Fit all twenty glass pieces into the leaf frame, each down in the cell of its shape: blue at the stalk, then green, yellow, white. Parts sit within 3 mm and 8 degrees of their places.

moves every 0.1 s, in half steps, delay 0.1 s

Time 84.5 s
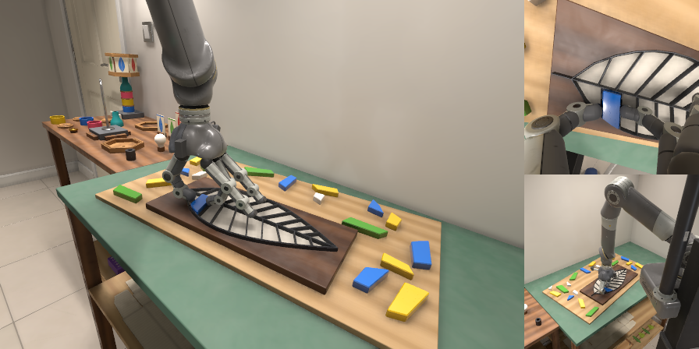C524 R468579381504600499595496469028t500473658i530627655m500524662r470627655e431417372

R500496500m500500499
R500486500i500499501r500499501
R503478503500494500500
R509470505500486500500
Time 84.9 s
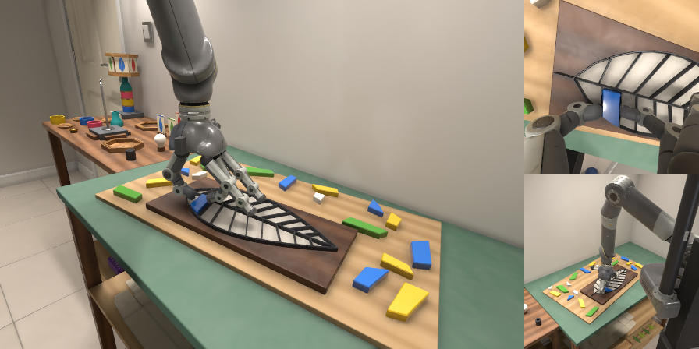C524 R468577382504600499595496470027t500474658i530625656m500524660r470626656e431416372

R520466514500472500500
R530466523500452500500
R540472533500436500500
R546484538500424500500
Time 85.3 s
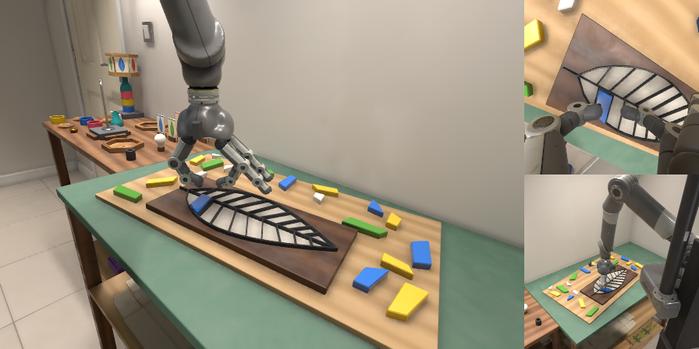C524 R473569386505600500600495498027t500474658i530625656m500524660r470625656e430412369

R551494543500418500500
R552500541500416500500
R552500541500416500500
R552500541500418500500
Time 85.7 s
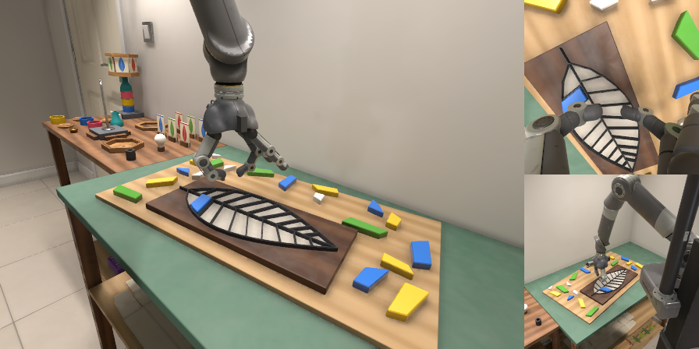C524 R485568395503600502581496559027t500474658i530625656m500524660r470625656e440413366

R552500541501418499500e549524489
R551500543503418500500
R552498544501416501500
R553500542500416500500
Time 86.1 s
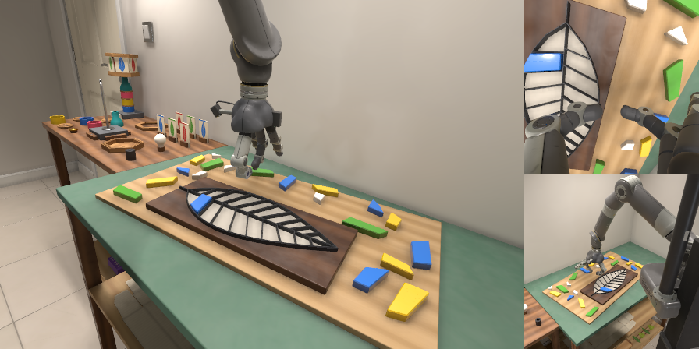C524 R497568406500600504521496598027t500474658i530625656m500524660r470625656e455420362

R553500542501418499500
R551502543501418499500
R551504543501416499500
R551510543501416501500
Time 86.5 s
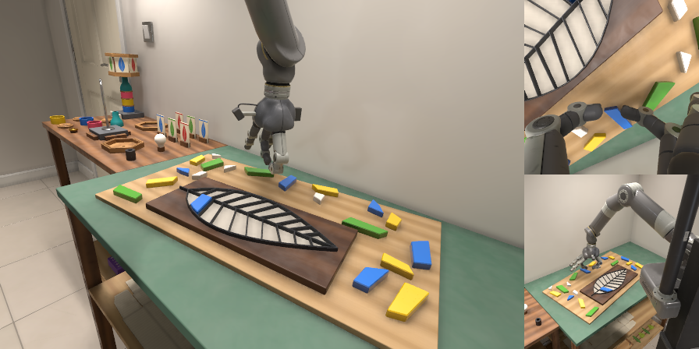C524 R509569416498600504457496590027t500474658i530625656m500524660r470625656e466430359

R549514541501422501500e534568499
R543516536501432499500
R532514527501446499500
R522512518501464499500
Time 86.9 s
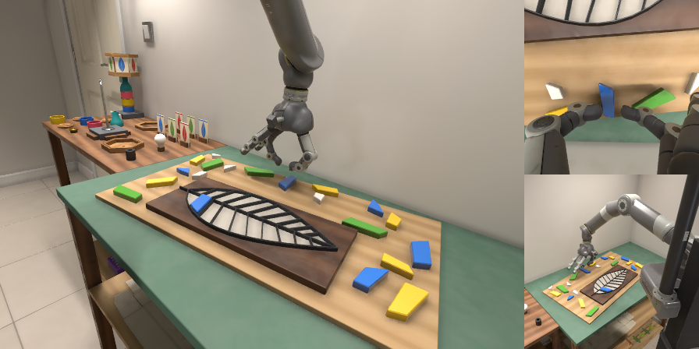C524 R518572423496600502420496560027t500474658i530625657m500524660r470625656e471441359

R513508510501480499500
hold
hold
hold
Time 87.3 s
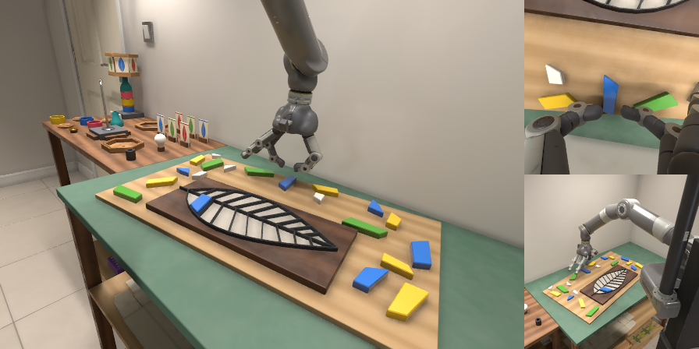C524 R520573425496600502413495548027t500474658i530625656m500524660r470625656e473447359

hold
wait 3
R501506499
R501514499
R501522499
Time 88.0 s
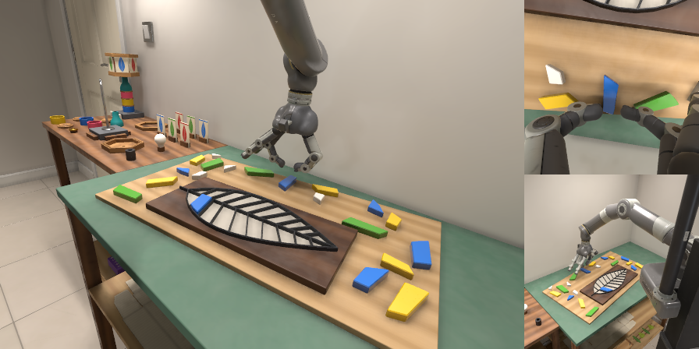C524 R520574424496600502413496549027t500474658i530625656m500524660r470625656e473448359

R501524499
R500528500
R500526500
R500522500
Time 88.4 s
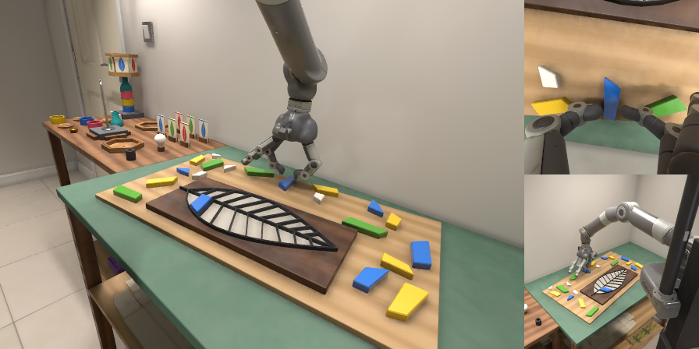C524 R520580424496600502413495549027t500474658i530625656m500524660r470625656e473453360

R500514500
hold
hold
R500500500
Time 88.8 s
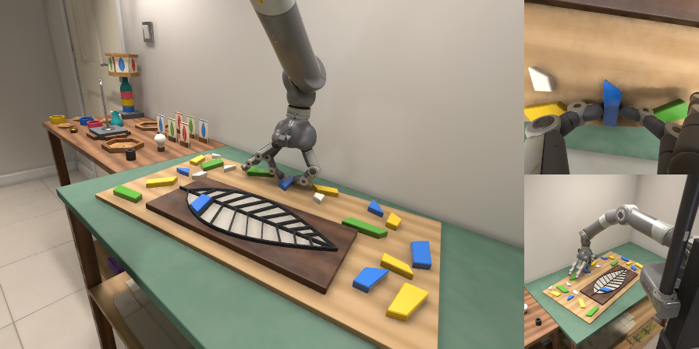C524 R520582424496600502413496549027t500474658i530625656m500524660r470625656e473455360

hold
Rt500504500m500495500
Rt500505500
Rm500495500
Rt500503500m500494500
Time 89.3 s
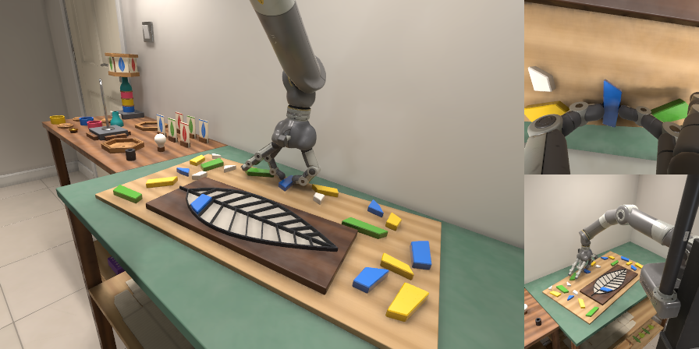C524 R520582425496600502413496549020t500477658i530625656m500520660r470625656e473455360

Rt500500499i500499501m500496498r500499501
Rt500504497i500495505m500489494r500495505
Rt500509494i500493506m500483489r500493506
Rt500511494i500493506m500481489r500492507
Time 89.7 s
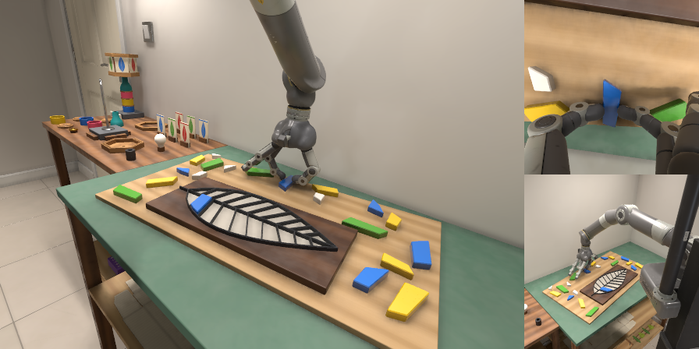C524 R520582425496600502413496549019t500477658i530621660m500519660r470621661e473455360

R500498500t500513494i500492506m500480489r500491507
R500492500i500492506r500493505
R500484500t500513493i500492506r500494504
R501472499i500492505r500495503
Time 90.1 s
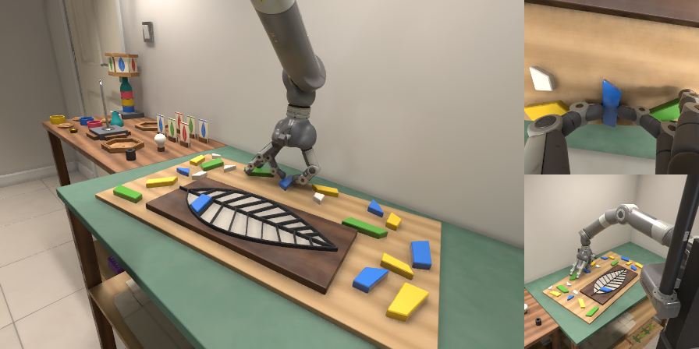C524 R520581425496600502413496549019t500477659i530612667m500519660r470610669e473454360

R498462496i500492505r500494503
R490456490500498500500r500494503
R480458478499496501500i500494503r500494504
R464464460499492501500r500493504
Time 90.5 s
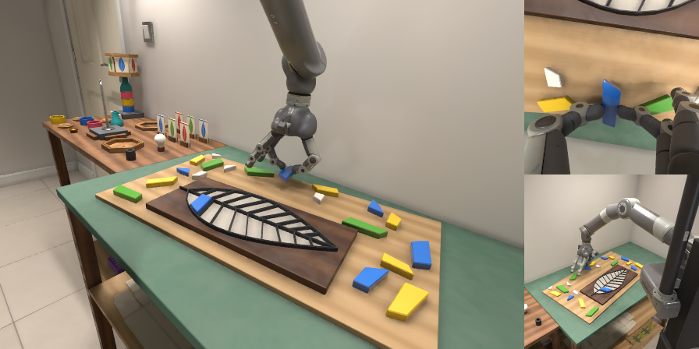C524 R518572422496600502412496547019t500477659i530604672m500519660r470603672e473443358

R446472441500490500500i500495502r500495503
R430478425500488500500i500495502r500499500
R420484416499484501500i500495502r500499500
R418494412499484501500
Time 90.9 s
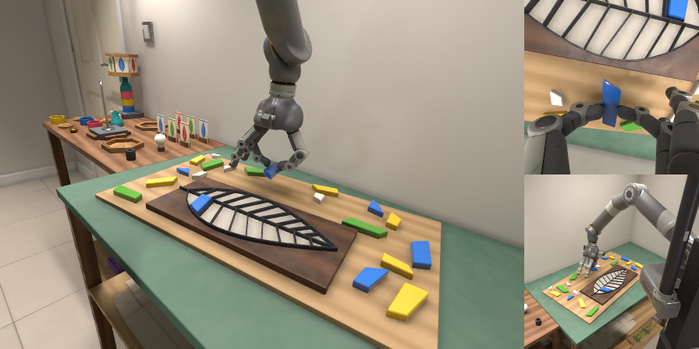C524 R503567406497600502408496538019t500477659i530597675m500519660r470599675e470423350

R418502412499484501500m500481490r500497501
R418508412499484501500
R420514413499484501500r500497501
R426518421499486501500
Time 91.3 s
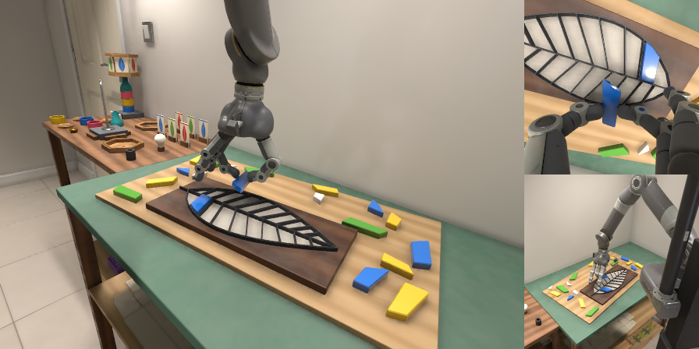C524 R485569387496600502404496526019t500477659i530595676m500519661r470596676e467412345

R437520432499488501500
R456516453499492501500
R474512472499494501500
R488506486
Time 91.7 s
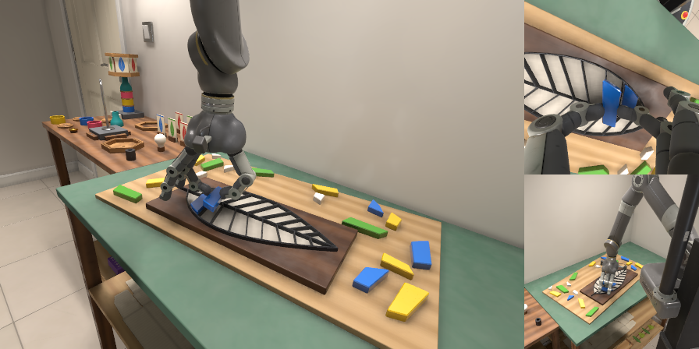C524 R476572376496600502402496520019t500477659i530595676m500519661r470594676e465410345

hold
hold
hold
Rt500513492i500512494r500512494
hold
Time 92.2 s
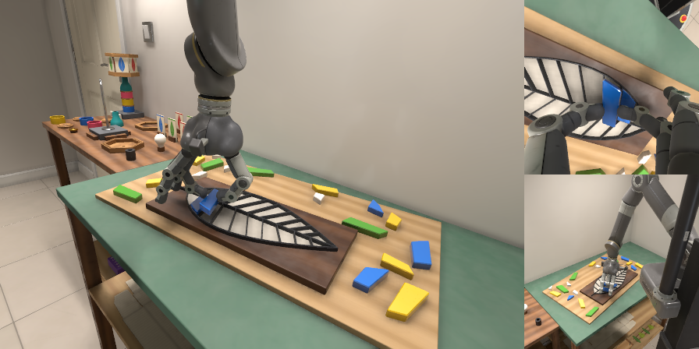C524 R475573375496600501402495519019t500477659i530598675m500519661r470597675e465410345

R500500500i500511494r500511494
Ri500511493r500511493
Ri500511493r500511493
Ri500511492r500511492
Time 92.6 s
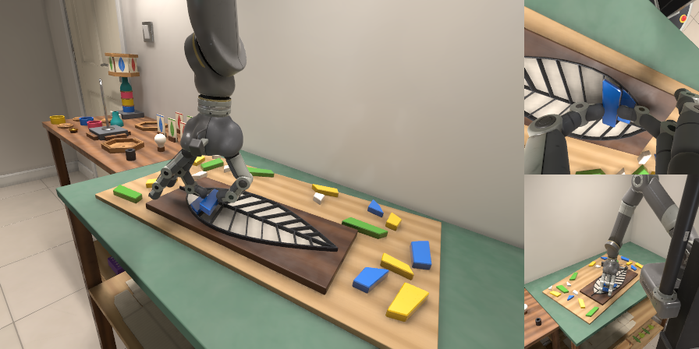C524 R475573375496600501402495519019t500477659i530612667m500519661r470611668e465410345

Ri500510492r500510492
Ri500508493r500510492
hold
hold
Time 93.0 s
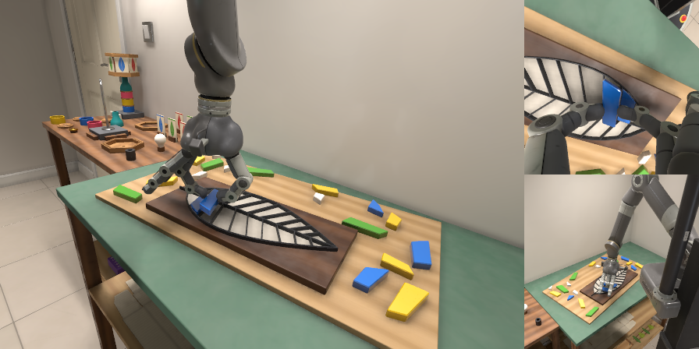C524 R475573375496600501402495519019t500477659i530624657m500519661r470625656e465410345

R500504500
R499510501500502500500
R499514501
R499514501
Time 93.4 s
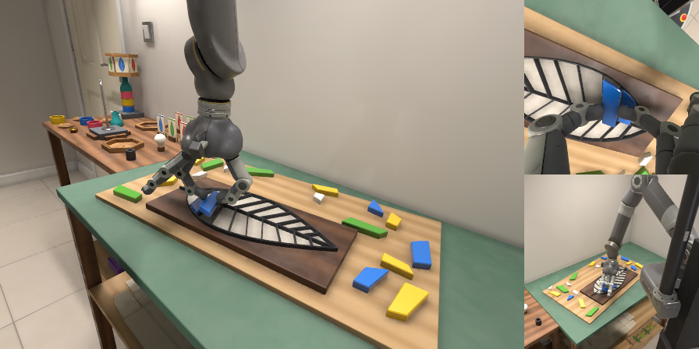C524 R475575376496600501402495520019t500477659i530625657m500519661r470626656e466412346

R499514499
R499512499
R500508500
R500506500
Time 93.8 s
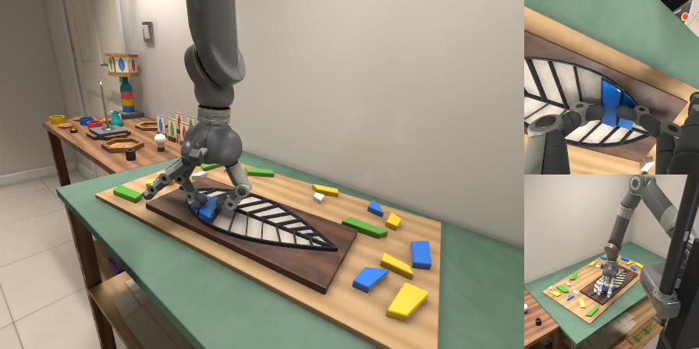C524 R474577376496600501402495520019t500477659i530625657m500519661r470626656e466414347

R500504500
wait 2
Rt500507496i500501499m500490495r500501499
Rt500499500i500501500m500499500r500501500
Rt500498500m500501500
